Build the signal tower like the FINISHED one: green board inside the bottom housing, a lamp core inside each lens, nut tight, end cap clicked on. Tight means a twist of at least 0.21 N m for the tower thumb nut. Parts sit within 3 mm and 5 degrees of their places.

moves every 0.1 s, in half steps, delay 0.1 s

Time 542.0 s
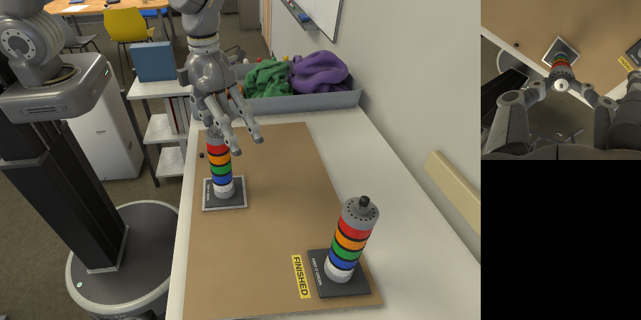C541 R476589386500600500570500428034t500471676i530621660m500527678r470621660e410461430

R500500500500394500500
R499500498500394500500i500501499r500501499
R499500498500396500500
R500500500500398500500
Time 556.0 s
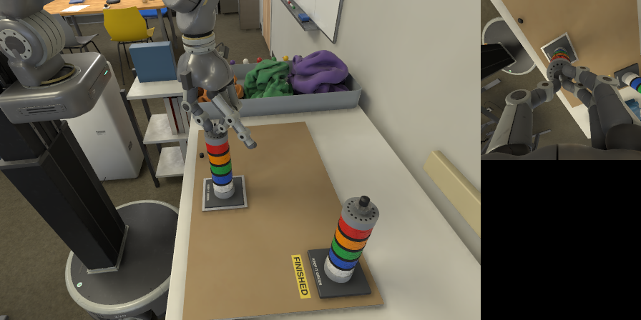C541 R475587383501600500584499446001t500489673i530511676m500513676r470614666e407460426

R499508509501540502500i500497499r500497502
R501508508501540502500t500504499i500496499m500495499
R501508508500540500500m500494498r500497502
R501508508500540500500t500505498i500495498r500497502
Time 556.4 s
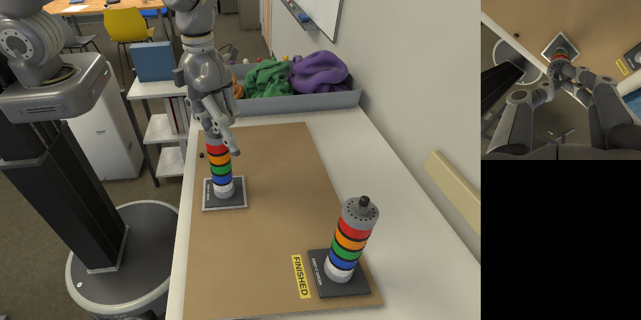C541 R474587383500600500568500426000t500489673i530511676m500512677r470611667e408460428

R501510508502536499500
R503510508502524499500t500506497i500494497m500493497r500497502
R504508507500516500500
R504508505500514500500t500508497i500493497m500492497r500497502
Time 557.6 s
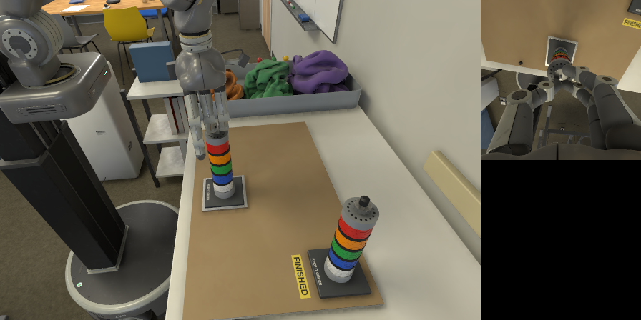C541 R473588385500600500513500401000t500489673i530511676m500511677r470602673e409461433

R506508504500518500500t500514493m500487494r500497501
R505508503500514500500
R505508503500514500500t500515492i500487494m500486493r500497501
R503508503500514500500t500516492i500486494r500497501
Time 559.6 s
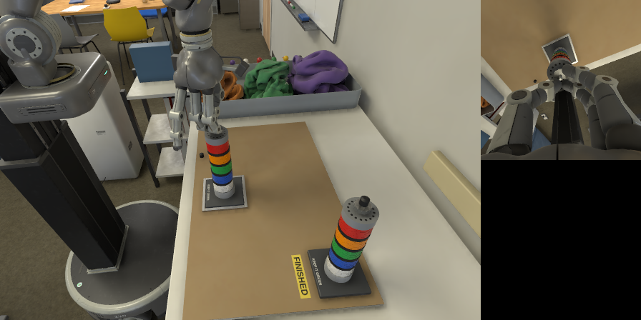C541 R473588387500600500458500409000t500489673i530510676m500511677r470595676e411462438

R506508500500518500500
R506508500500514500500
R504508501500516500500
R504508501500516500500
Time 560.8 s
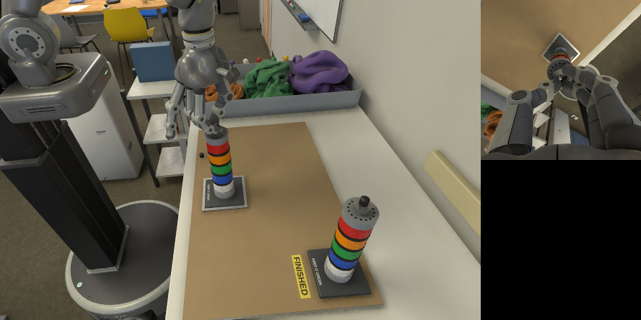C541 R474587388500600500428500431000t500489673i530511676m500511677r470595676e412464443

hold
R502502499
hold
hold
R504506499500514500500
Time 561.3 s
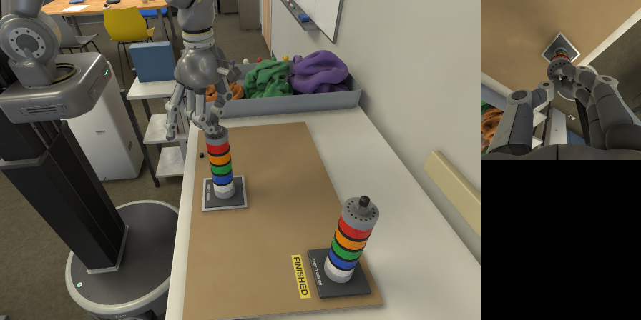C541 R474587388500600500428500430000t500489673i530511677m500510677r470595676e412464443

R504510501500528500500
R504512501500532500500
R504512501500532500500
R504512501500526500500
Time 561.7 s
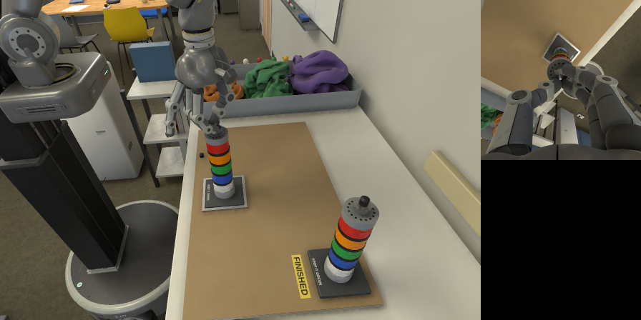C541 R474588389500600500418500442000t500489673i530511676m500510677r470595676e414465445

R504512499500520500500
R504512499501516502500
R503512497501514502500
R503512497500514500500
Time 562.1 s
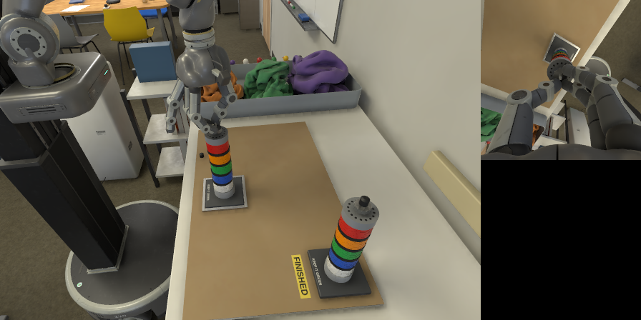C541 R474588389500600500411500454000t500489673i530511676m500510677r470595676e414466447

R503512497500514500500
R503512497501514502500
R503512497501514502500
R501502497500496500500
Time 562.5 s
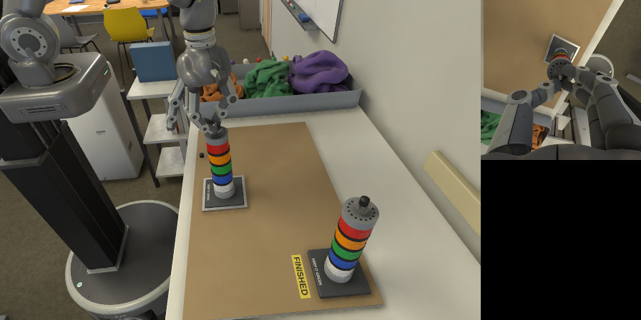C541 R475588389500600500408500462000t500489673i530511677m500510677r470595676e415467448

hold
hold
hold
hold
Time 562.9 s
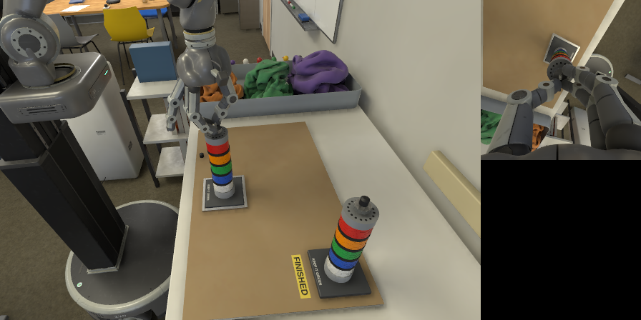C541 R475588389500600500409500459000t500489673i530511677m500510677r470595676e414466448

R500500500
hold
hold
hold
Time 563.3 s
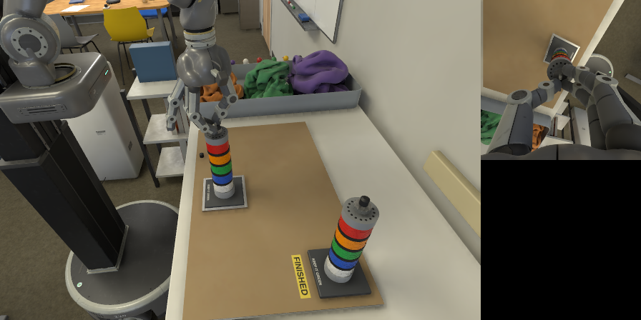C541 R475588389500600500409500459000t500489673i530511677m500510677r470595676e414466448

Rt500515493i500487494m500487494r500501500
Rt500506497i500495497m500496497r500510496
Rt500492501i500507500m500508500r500522487
Rt500484503i500514501m500515501r500522487
Rt500481503i500516502m500517502r500519487
Rt500485503i500511502m500511502r500512490
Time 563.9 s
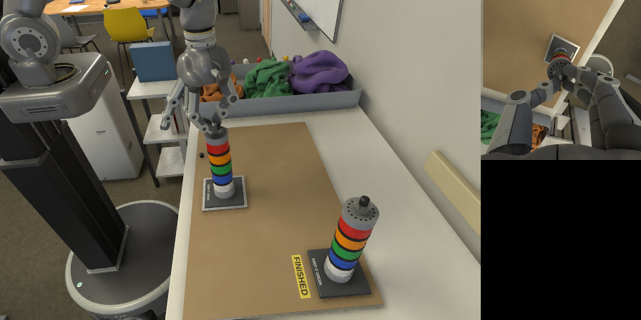C541 R475587389500600500409500459014t500482674i530518677m500519677r470616664e414466448

Rt500493501
Rt500498500i500501500
R500496500r500505496
R500480500m500499500r500505496
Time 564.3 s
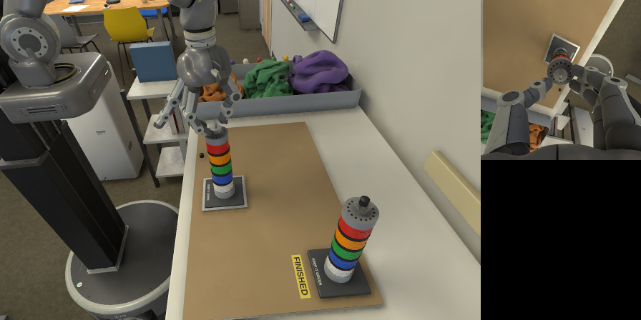C541 R475587389500600500409500459031t500472676i530526678m500526678r470620661e414466448

R499466503500494500500
R491470509500480500500
R484480514500470500500
R481486519500466500500
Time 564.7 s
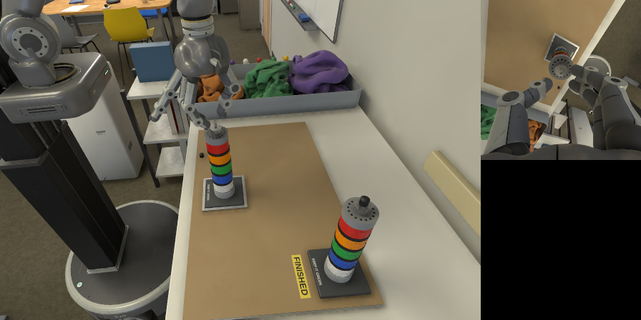C541 R474582390500600500412500453030t500472676i530526678m500525678r470624657e410463447

R484490520500464500500
R484498522501464502500
R484502522501464502500m500499500
R485508524500464500500t500505499i500496499m500495499r500498501
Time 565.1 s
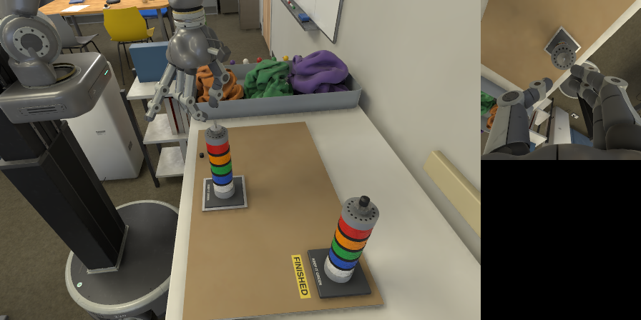C541 R470580395500600500430500428030t500472676i530526678m500525678r470625657e401458444

R485512526500464500500t500500501i500499500m500499500r500500499
R484518528500464500500t500507498i500494498m500494498r500497502
R486524528500466500500t500500501i500500501m500500499r500502499
R486530528500466500500m500501500
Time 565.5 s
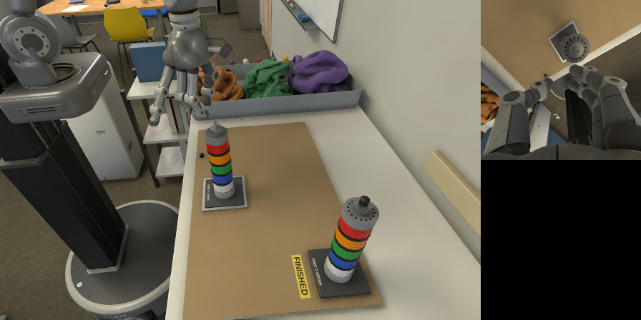C541 R466583401501600500453500412023t500475675i530522677m500521677r470623658e397456442

R486534528500464500500
R487540532500464500500m500502501
R488546534500466500500
R488550534500464500500
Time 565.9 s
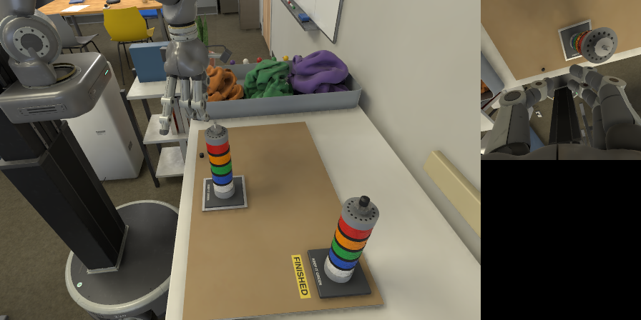C541 R463592408501600500479500402026t500474676i530524678m500523678r470625657e398457443

R489556535500464500500
R487562538500466500500
R487566538500466500500
R487568538500466500500
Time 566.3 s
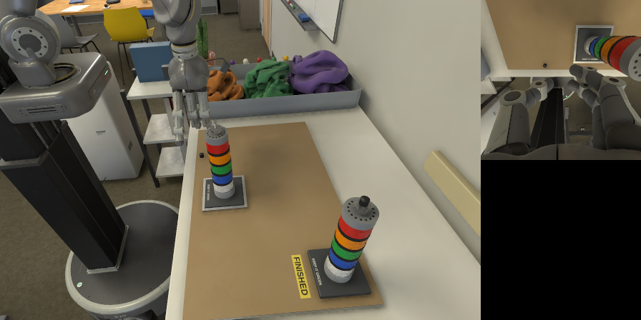C541 R460605416500600500507500400026t500474676i530524678m500523678r470625657e405460445

R489564535502466499500
R489560531502464499500
R492554528500464500500
R492550526500466500500
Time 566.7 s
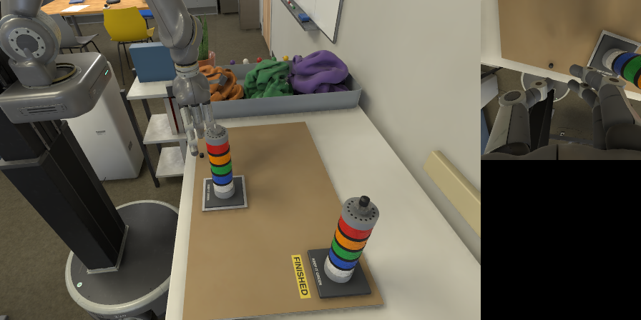C541 R458618422500600500531500405026t500474676i530524678m500523678r470625657e412464445

R492546521501466497500
R495540516501464497500
R496536512500464500500
R497532511500466500500
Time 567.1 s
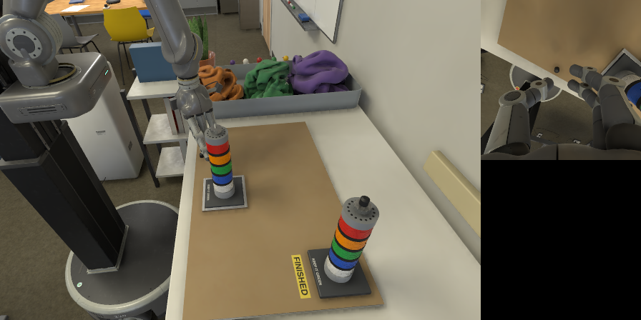C541 R457629428500600500559500419026t500474676i530524678m500523678r470625657e421470443

R496528508500466500500
R497522503502468499500
R498516501502474499500
R500508500500486500500
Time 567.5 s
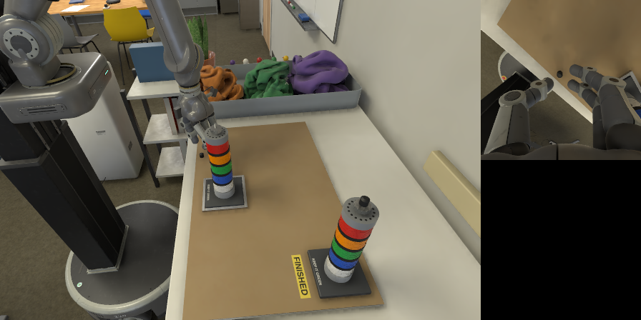C541 R456635429500600500577500436026t500474676i530524678m500523678r470625657e425473439

hold
R500500500
hold
hold
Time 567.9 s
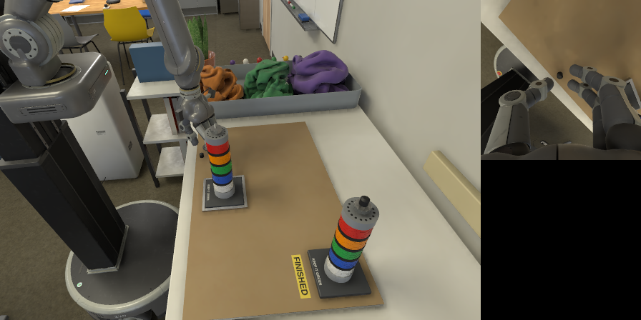C541 R456636429500600500579500439026t500474676i530524678m500523678r470625657e426473439

hold
R498516501
R496530501
R498534501
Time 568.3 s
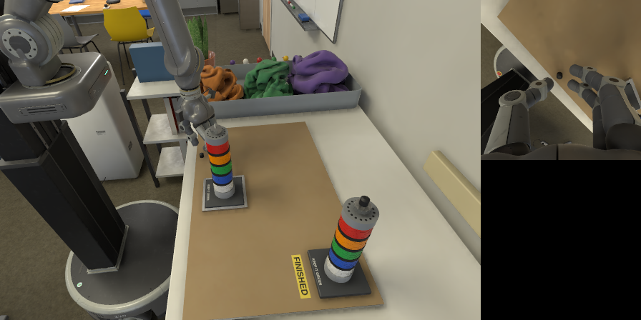C541 R456637429500600500579500439026t500474676i530524678m500523678r470625657e427474438

R499532498t500503500i500497500m500497501
R497528499t500504499i500497499m500498500r500499501
R500520500t500503500i500497500m500497500r500499500
R501510502t500503499i500497499m500498499
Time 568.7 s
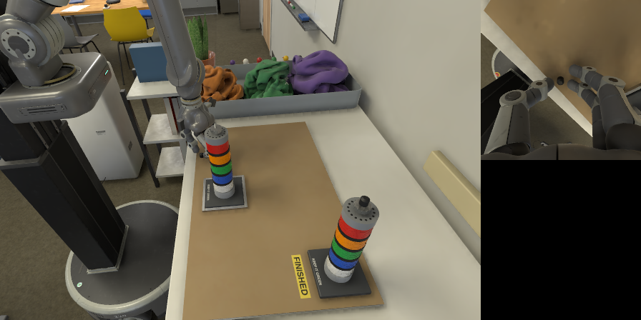C541 R455644429500600500579500439023t500476676i530522678m500522678r470625657e433479436

Rt500501500i500499500m500499500r500500499
Rt500504500i500496500m500496500r500503497
Ri500496500m500496500
Rt500504500i500495500m500495500
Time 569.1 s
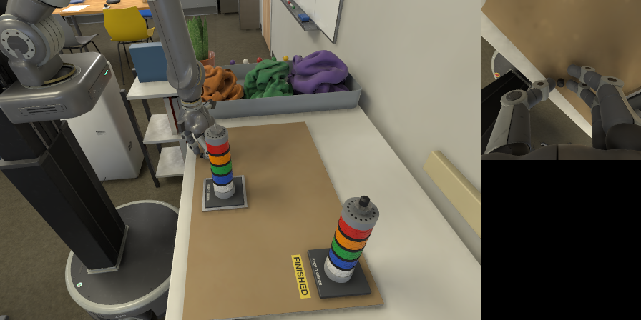C541 R455645429500600500579500439018t500478676i530519678m500519678r470620661e434480435

R501502497t500505500i500495500m500495500
Rt500505500i500495500m500495500
Rt500506500i500495500m500495500
Rt500501500i500495500m500500499
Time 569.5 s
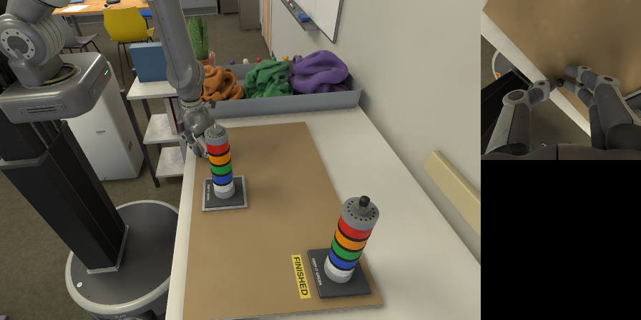C541 R455645429500600500579501439013t500479676i530514678m500515678r470620661e434480435

Ri500495500
Ri500495500
Rt500506498i500499499m500495499r500504497
Rt500509497i500498498m500493499r500501499
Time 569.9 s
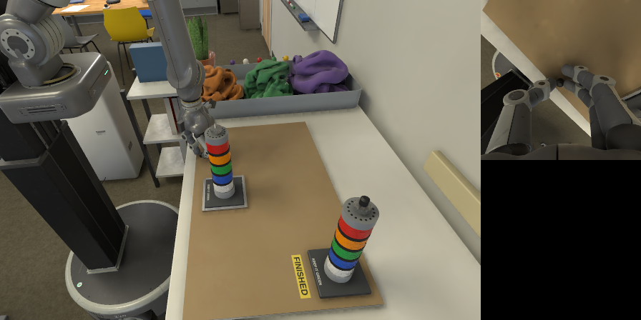C541 R455645429500600501579501439013t500479677i530509678m500516678r470620661e433480435

Rt500511496i500498498m500492498r500496503
Rr500492506
Rm500492497r500492506
Rr500492506
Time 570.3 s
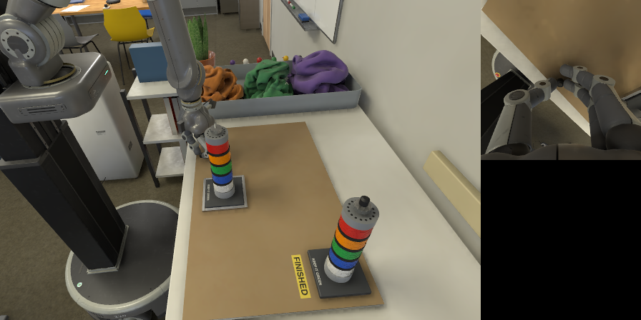C541 R455645429500600500579501439010t500481676i530506676m500515678r470616664e434480435

Rm500491497r500492505
Rr500492505
R501500497t500508498m500492498r500492505
R501482497t500507498r500492505
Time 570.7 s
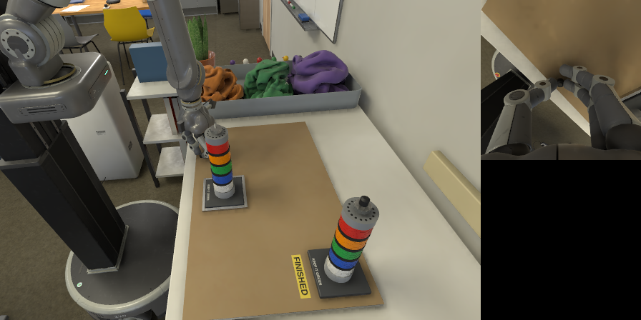C541 R455645429500600500579500439010t500482676i530506676m500515678r470607670e434480435

R503462497500496500500t500506498i500501500m500493497r500492505
R509444489500484500500t500504499r500495502
R515432474500472500500m500492497r500499500
R520424466500466500500
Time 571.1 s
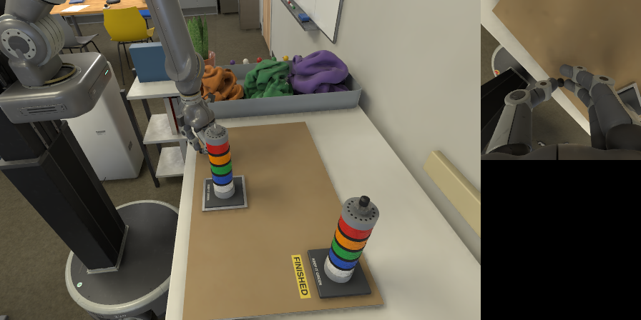C541 R457636427500600500584500446010t500482676i530507676m500516679r470599675e425472436

R523422461500464500500r500500499
R523420456498464501500
R524418452498464501500
R526416451501464502500
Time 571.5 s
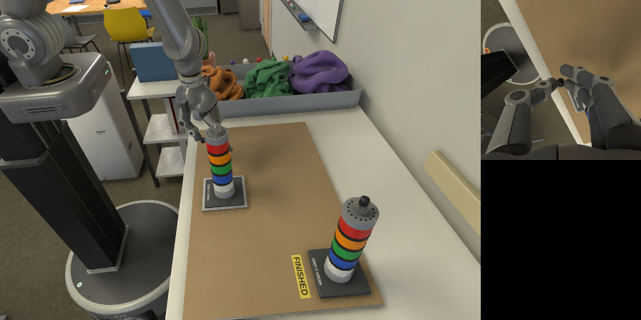C541 R462618418501600500596499471010t500482676i530507676m500516679r470599674e412462431

R526416451501466502500
R524420452498466501500m500491497r500501500
R521424455498464501500
R520426458501464502500
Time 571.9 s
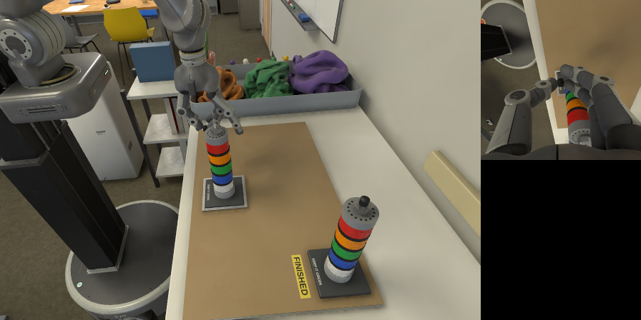C541 R467602409501600500600499495010t500482676i530507676m500515679r470599674e404458427

R519430456501466502500
R520430451500466500500
R521432449500468500500
R521452449498468501500
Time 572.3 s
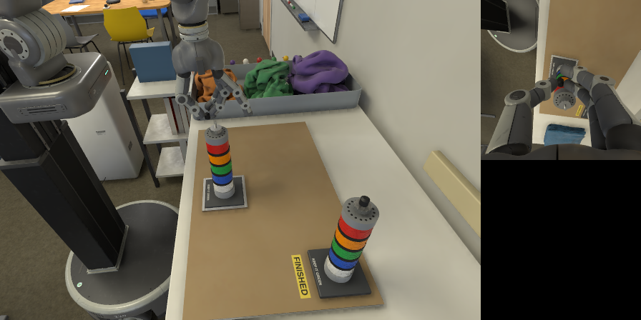C541 R471585399501600501597499522010t500482676i530507676m500515679r470600674e397456424

R522478451498468501500
R518502458501474502500
R513514468500484500500
R507512483
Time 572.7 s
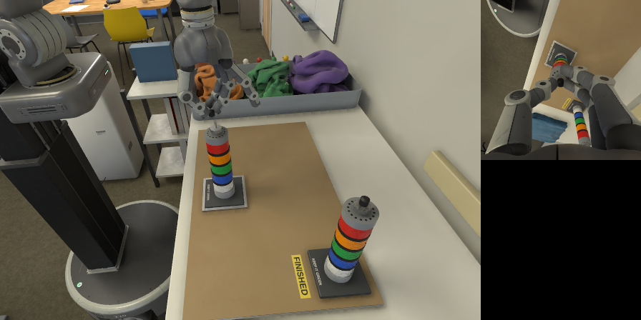C541 R475579388500600500590500544010t500482676i530507676m500515679r470600674e399457421

R501504496500498500500
R500500500
hold
hold
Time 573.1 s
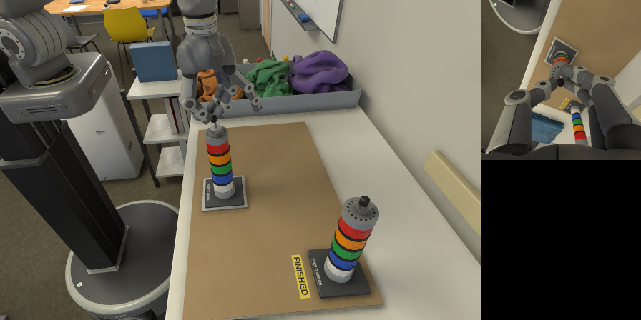C541 R476581386500600501588500547010t500482676i530507676m500515679r470600674e401458420

hold
R502502499
R504504499
R502506499
R500508500
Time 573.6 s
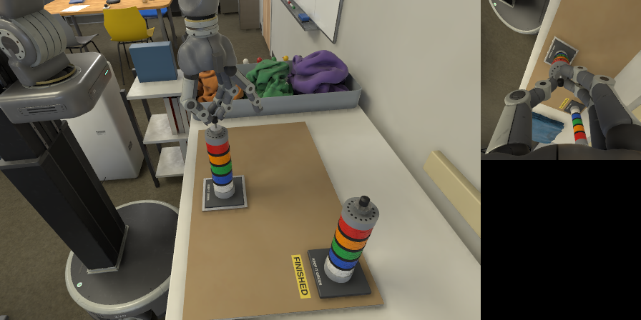C541 R477581386500600501588500547010t500482676i530507676m500515679r470600674e401458420

R500510500
R500510500
hold
hold
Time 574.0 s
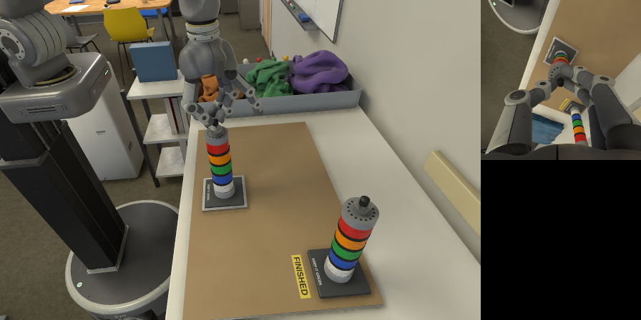C541 R477583386500600501588500547010t500482676i530507676m500515679r470600674e402458419

hold
R500500500t500502499m500496498
Rt500500499m500499500
Rt500498500i500502500m500502500
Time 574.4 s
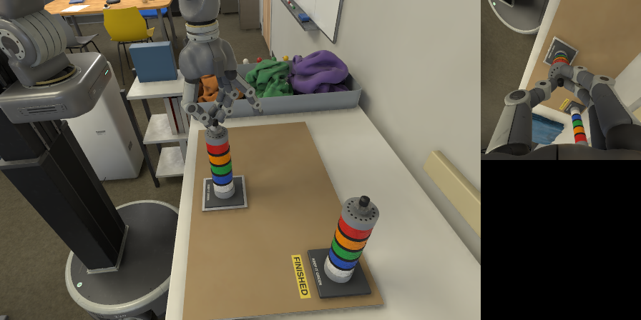C541 R477583386500600501588500547011t500481677i530507676m500515679r470600674e402458419

Rt500497500i500503500m500503500
Rt500496500i500505500m500504500
Rt500496500i500509501m500505500r500507496
Rt500498499i500509501m500503499r500514492
